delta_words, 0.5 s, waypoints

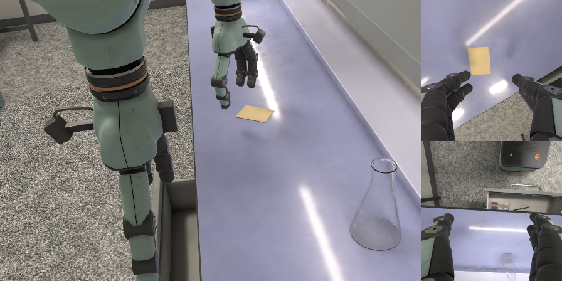R -113 371 405, 0 100 0, -6 0 100, 152, tips 0 -92 177, 15 90 178, -15 90 178. L 7 494 963, 1 100 0, -49 0 -87, 86, tips 0 55 177, 15 -54 178, -15 -54 178. Camera 578, -6 55 83, 99 11 0

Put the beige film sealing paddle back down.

R away 1 tipaway 0 L left 61 up 45 near 4 tipaway 0 open 9t500504500i500495500m500496500
